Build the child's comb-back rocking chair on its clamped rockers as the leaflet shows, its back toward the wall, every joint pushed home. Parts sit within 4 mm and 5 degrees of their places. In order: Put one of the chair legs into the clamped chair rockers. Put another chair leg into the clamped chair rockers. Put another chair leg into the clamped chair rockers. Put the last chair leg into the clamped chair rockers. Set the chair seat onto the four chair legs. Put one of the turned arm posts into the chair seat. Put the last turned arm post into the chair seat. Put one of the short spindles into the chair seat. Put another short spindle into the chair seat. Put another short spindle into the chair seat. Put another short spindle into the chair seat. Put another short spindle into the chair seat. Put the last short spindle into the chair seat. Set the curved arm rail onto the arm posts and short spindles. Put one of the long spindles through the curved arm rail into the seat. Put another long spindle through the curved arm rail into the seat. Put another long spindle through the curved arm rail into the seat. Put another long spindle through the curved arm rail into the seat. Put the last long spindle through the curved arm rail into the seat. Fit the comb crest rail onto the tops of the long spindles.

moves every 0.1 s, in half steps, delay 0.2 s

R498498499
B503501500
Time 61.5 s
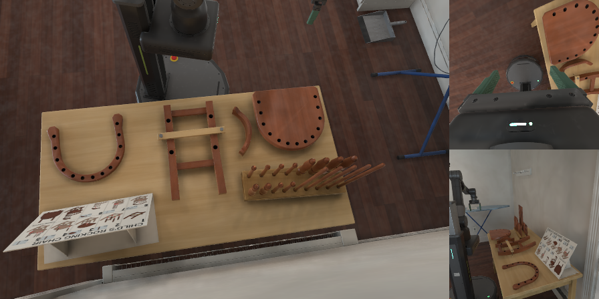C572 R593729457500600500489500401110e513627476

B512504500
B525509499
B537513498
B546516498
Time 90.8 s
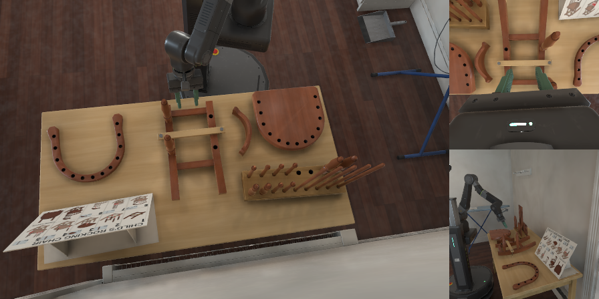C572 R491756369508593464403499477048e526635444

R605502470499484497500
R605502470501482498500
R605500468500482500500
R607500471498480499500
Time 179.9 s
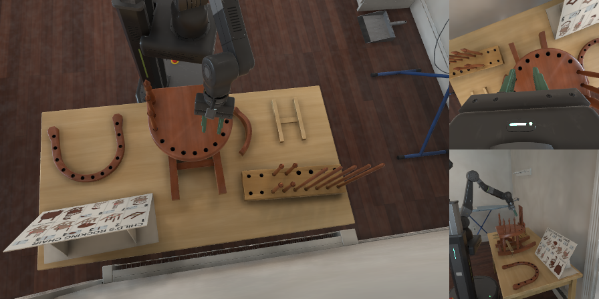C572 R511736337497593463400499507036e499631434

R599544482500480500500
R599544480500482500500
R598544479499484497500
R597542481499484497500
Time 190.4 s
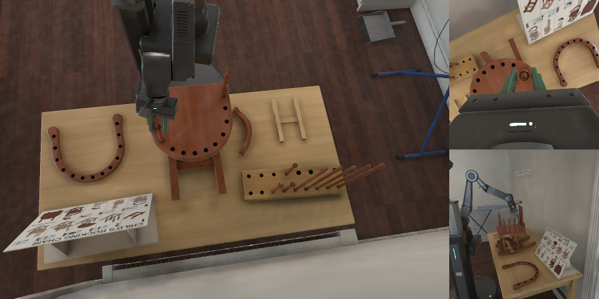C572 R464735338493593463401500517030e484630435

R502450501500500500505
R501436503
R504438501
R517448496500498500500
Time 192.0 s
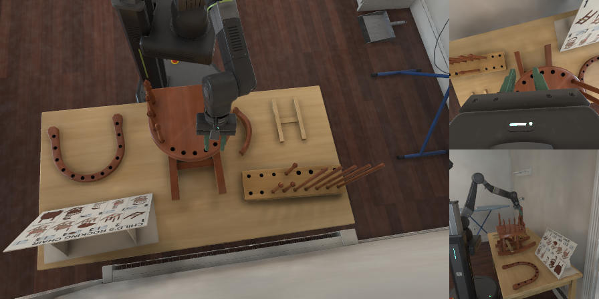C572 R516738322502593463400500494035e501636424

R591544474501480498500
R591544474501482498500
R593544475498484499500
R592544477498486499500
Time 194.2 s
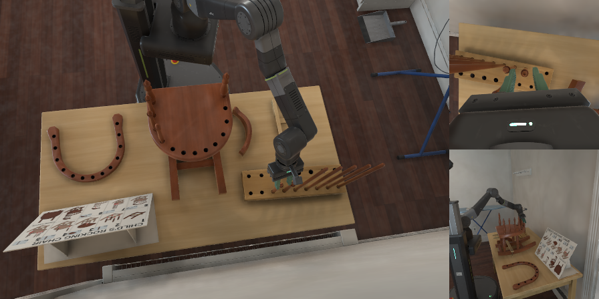C572 R571779305513593465406500465035e534673397

R499530502
R497518503
R497506503
R499498502
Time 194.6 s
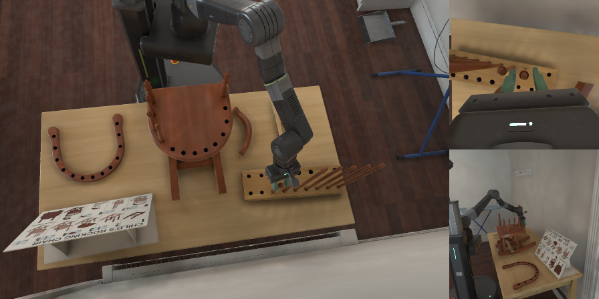C572 R571786305513593465406500465035e536677395

R499498502500500500464
hold
hold
hold
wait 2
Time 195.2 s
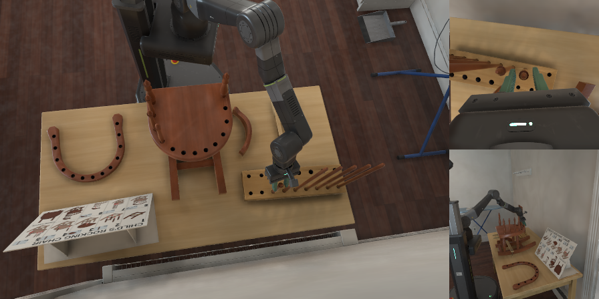C572 R571786305513593465406500465018e536677395

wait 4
R497496501
hold
hold
R497498501
hold
R497494501
R497476501
R497454503
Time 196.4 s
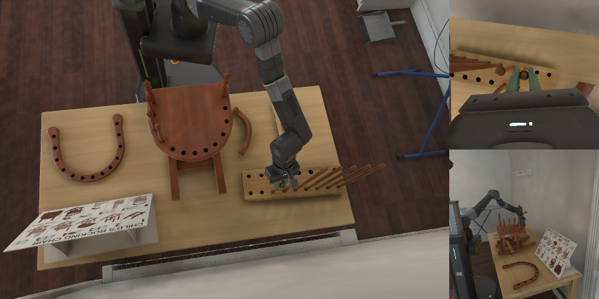C572 R571786305513593465406500465017e535677395

R495438507
R493430512500502500500
R484422526
R472416541500502500500
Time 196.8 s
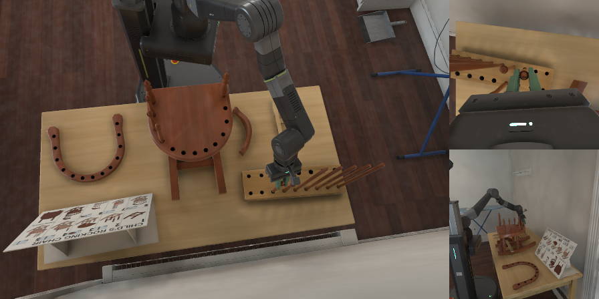C572 R570776306513593465406500465017e533669399

R464416551
R459422557500502500500
R453430562500504500500
R451436563502504501500
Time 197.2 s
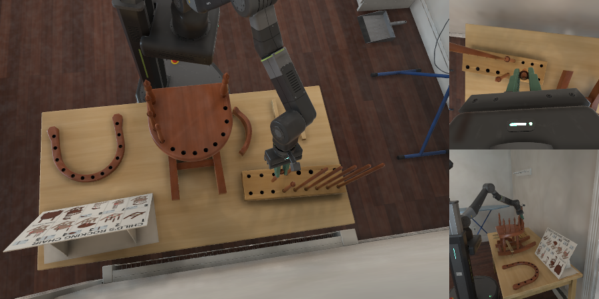C572 R563756316513592464406500467017e525653411

R448440564502504501500
R447442568502504501500
R444444569500504500500
R444448571500504500500
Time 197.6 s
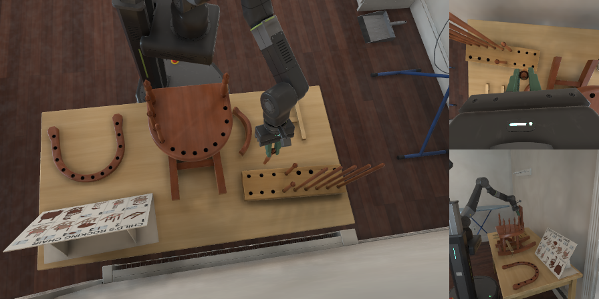C572 R553744329512593464405500469017e515640425

R442450570502504501500
R442452570502504501500
R442456570500504500500
R441456572
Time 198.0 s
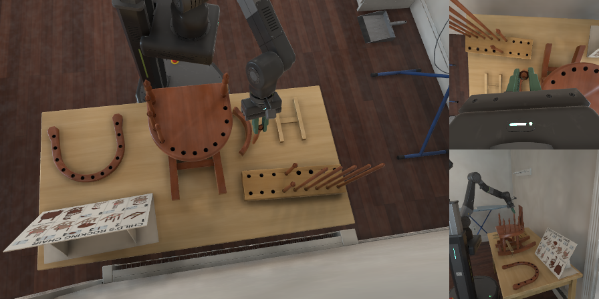C572 R539732346511593464404500472017e504630441

R438460573502502501500
R438466573502502501500
R445480567499502502500
R453496557499502502500
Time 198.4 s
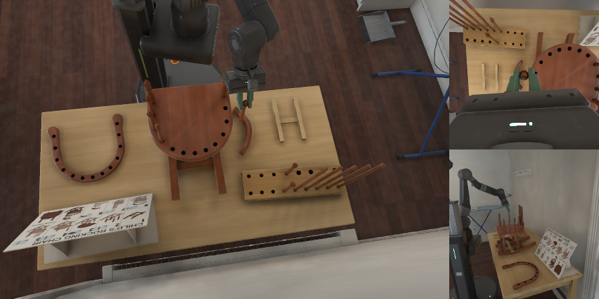C572 R528724360510593464403501474017e492624459

R471514538
R486522520
R495516509
hold
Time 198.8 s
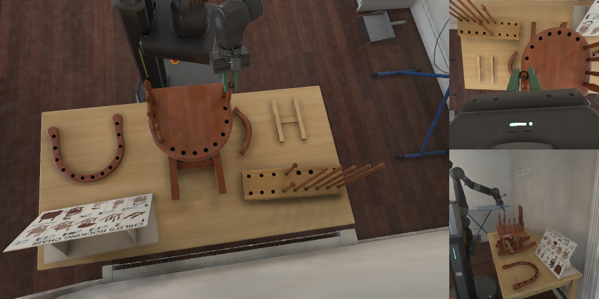C572 R519724370509593463403500475017e487623467

hold
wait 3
R502500501
hold
R502500501
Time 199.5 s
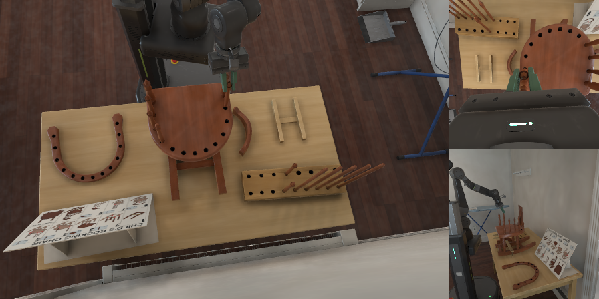C572 R519726371509593464403500475017e487623466

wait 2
R499508502
R499516502
R500520500
R502520501
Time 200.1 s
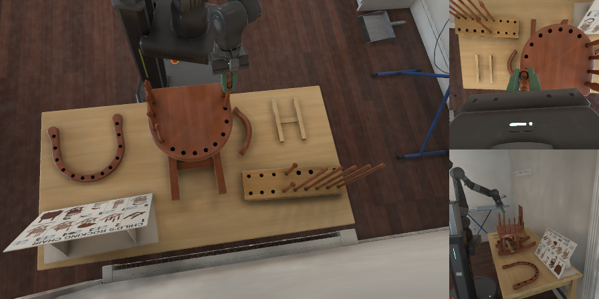C572 R519728371509593464403500475017e488623465

R501522503
R501522503
R499520502
R499516502
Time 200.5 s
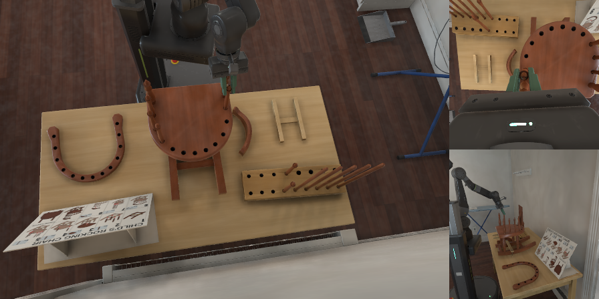C572 R519733371509593464403500475017e489624462

hold
hold
hold
hold
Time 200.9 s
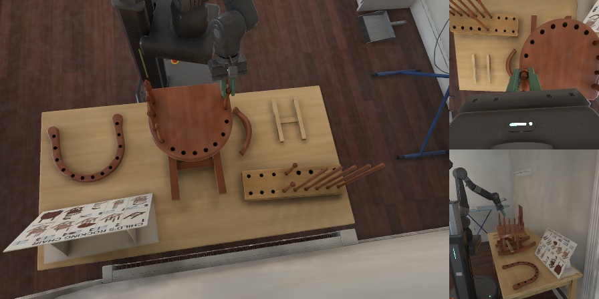C572 R519734371509593463403500475017e490624461

R501502503500500500513
hold
hold
hold
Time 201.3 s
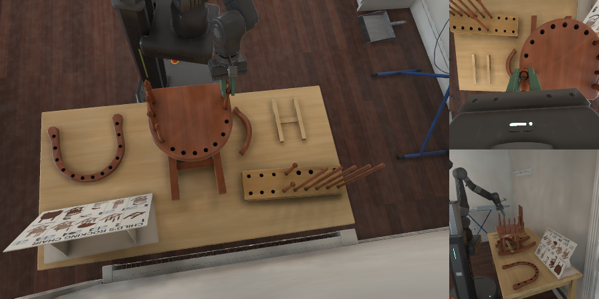C572 R519734371509592463403500475017e490624461

R500502500
hold
hold
hold
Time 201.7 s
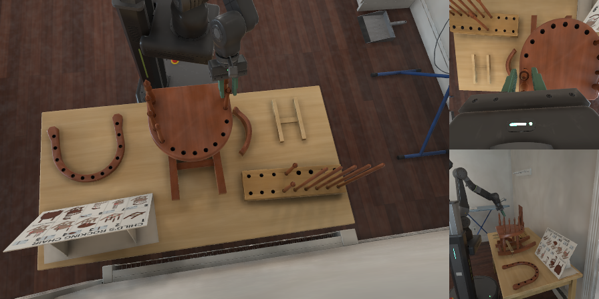C572 R519735371509593463403500475030e490624461

hold
hold
hold
R501476503
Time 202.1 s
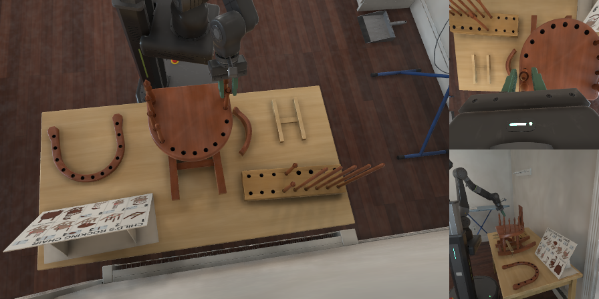C572 R519735371509593463403500475030e490624461

R501450503500500500505
R499438502
R503438499
R512452492
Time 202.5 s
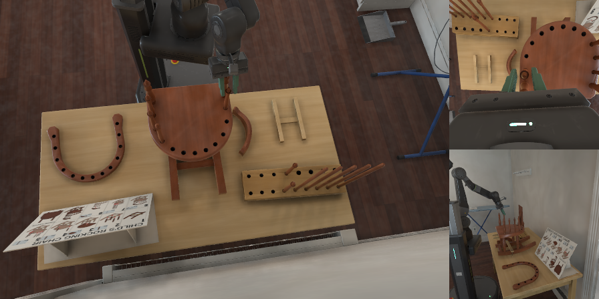C572 R519728371509593463403500475030e487623466

R525474484
R546504468500498500500
R566526456500496500500
R574542451500496500500
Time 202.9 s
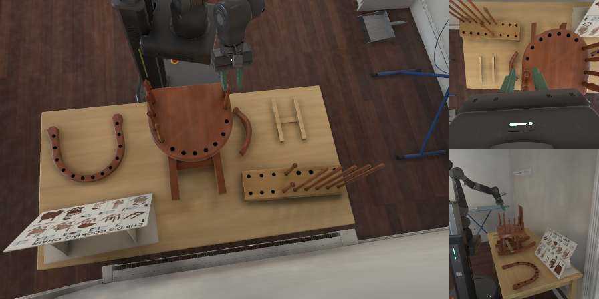C572 R523719368509593463403500475035e489623464

R573550448500496500500
R572554450500494500500
R571554452498492499500
R573554453499490497500
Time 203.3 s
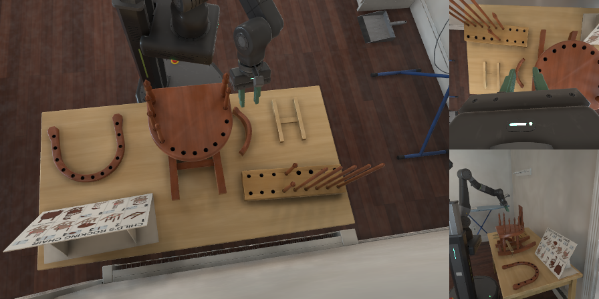C572 R541731355510593465404499471035e502628447

R573554453501490498500
R571554452500492500500
R571554452498492499500
R573552453498490499500
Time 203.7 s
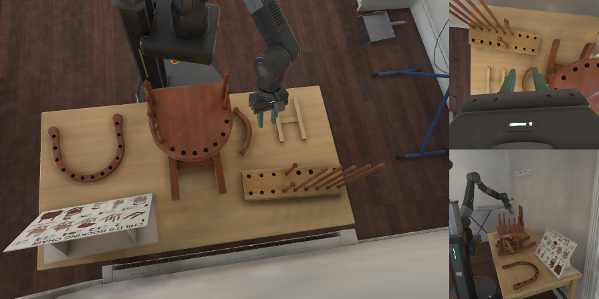C572 R555742345513593466406500465035e516636432

R573552453498492499500
R573554455498494499500
R570556456501494498500
R565562458501494498500
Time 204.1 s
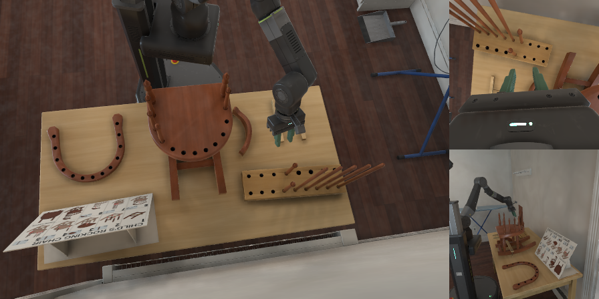C572 R571754334514593466408499460035e529649419

R554566465498496499500
R536560479498498499500
R517546489
R505522498499498497500
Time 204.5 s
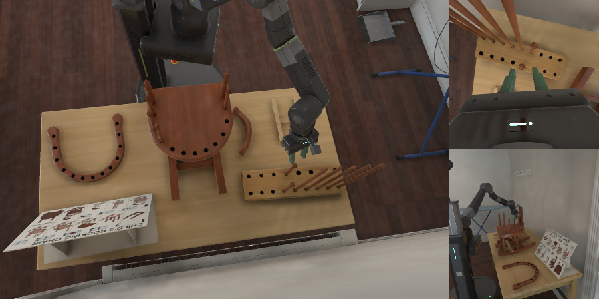C572 R585769325516593467410499457035e539663410

R499504502
hold
hold
hold
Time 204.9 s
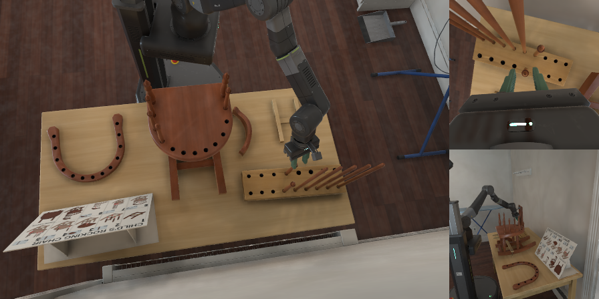C572 R586774324517593466410500456035e540665409

hold
hold
R497496503
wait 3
R497518501
R497538503499500502500
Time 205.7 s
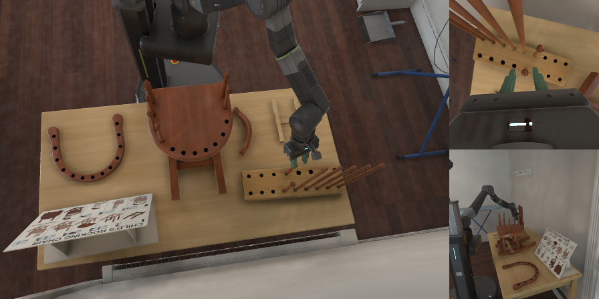C572 R586773324517593466410500456035e540664409

R497544503
R499538502500500500500
R499532502
R499524502
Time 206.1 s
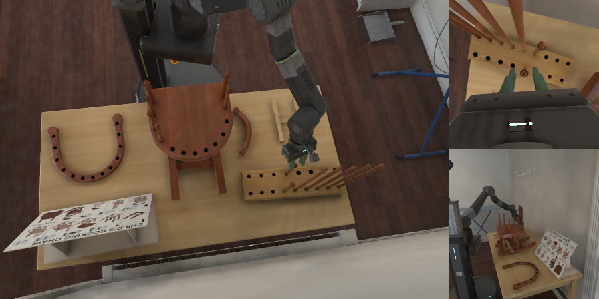C572 R586781324516593466410499456035e542669406

hold
R497502503
hold
R499498502500500500464
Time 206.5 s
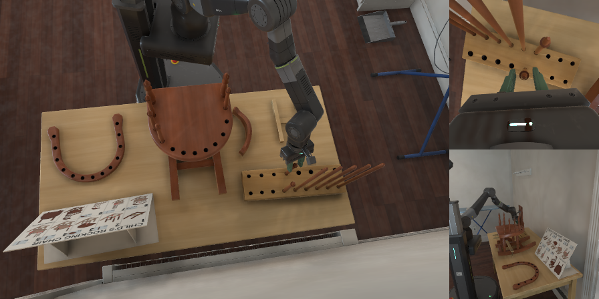C572 R586786324516593467410500456035e543671405

hold
hold
hold
hold
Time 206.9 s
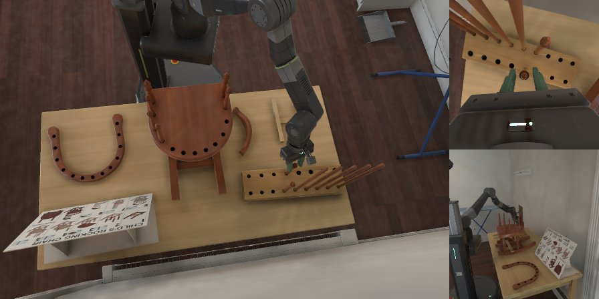C572 R586786324516593467410500456027e543671405

hold
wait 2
R497474501
R497452501
R492436504
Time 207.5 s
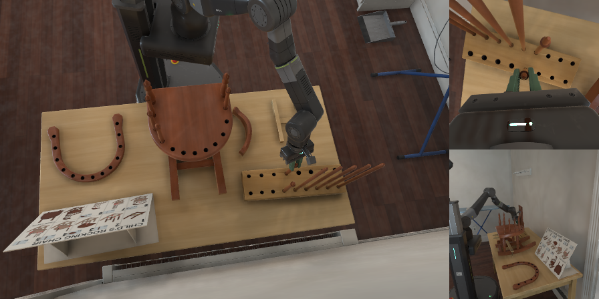C572 R586784324516593467410500456018e542670406

R486430508500502500500
R468422518
R449420528500504500500
R436424534500506500500
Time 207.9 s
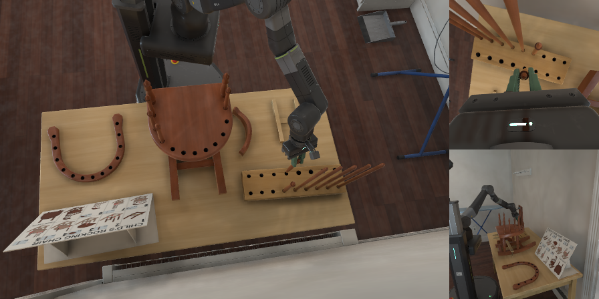C572 R582769326516593466410500457018e537660411

R428432537500506500500
R424436538500506500500
R423438540500508500500
R423440540500510500500
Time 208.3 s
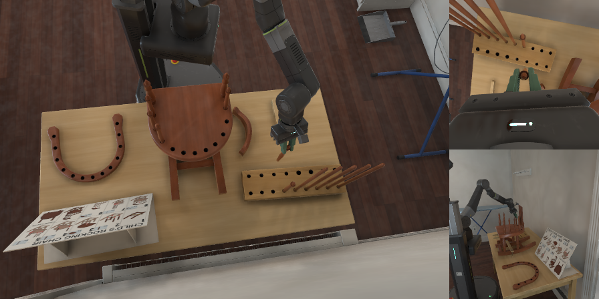C572 R567754334515593465408500461018e525646421

R423440540502510501500
R423440540501510503500
R423440540499510502500
R423440540500508500500
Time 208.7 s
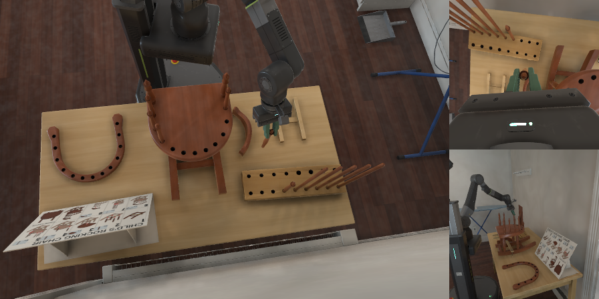C572 R548739343512593464405500468018e512635433

R423442540500506500500
R423444540500506500500
R423448541500506500500
R430462538
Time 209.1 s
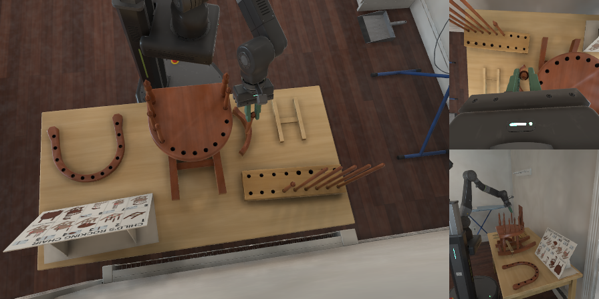C572 R533728351511593464404500473018e499627447

R441482531501502503500
R463506520
R483520511500502500500
R494516504
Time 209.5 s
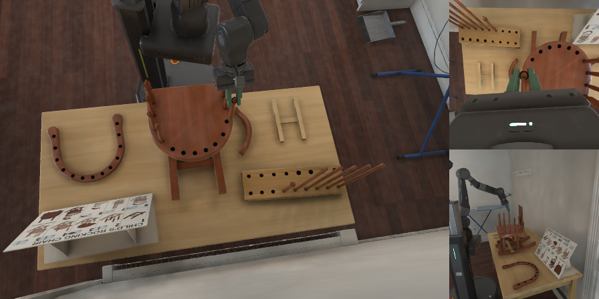C572 R521724357509593464403500474018e492625456

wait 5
R501500503
hold
R501500503
hold
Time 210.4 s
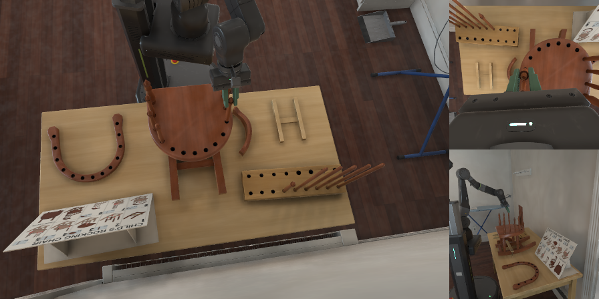C572 R520726358509593464403500475018e492625455

hold
R501510503
R501522503502500501500
R500526500
R500526500
R499526502
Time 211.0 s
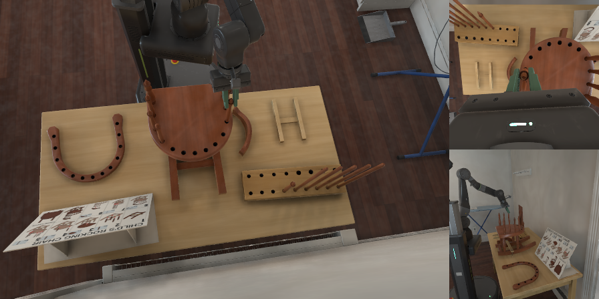C572 R520730358509593465403500475018e494625453

R500522504
R501512503
hold
R499504502
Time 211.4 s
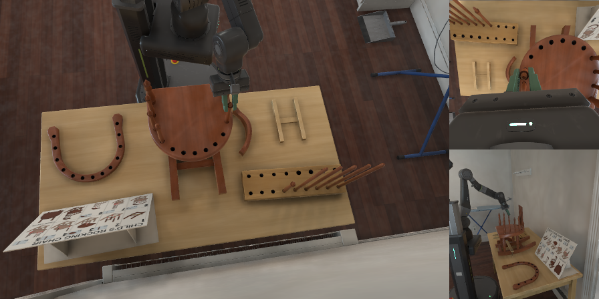C572 R520734358509593464403500475018e495626451

hold
R499504502500500500513
hold
hold
hold
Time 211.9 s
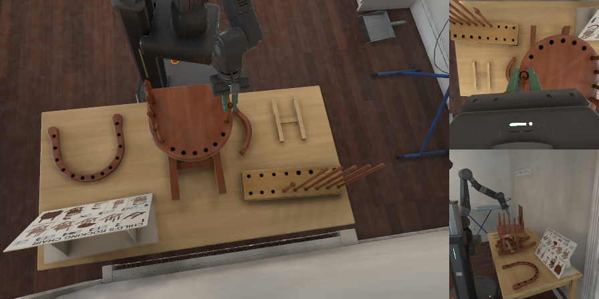C572 R520735358509593464403500475030e495626451

hold
hold
hold
R501474503
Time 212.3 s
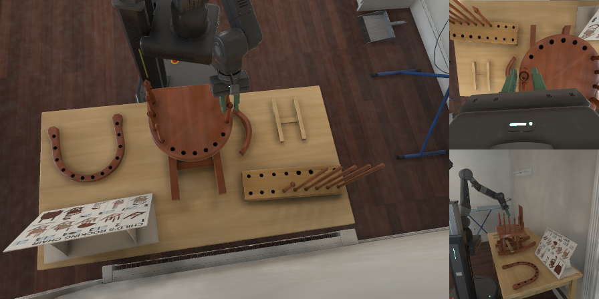C572 R520735358509593464403500475031e495626450

R501450503500500500505
R499436502
R502438501
R509452493
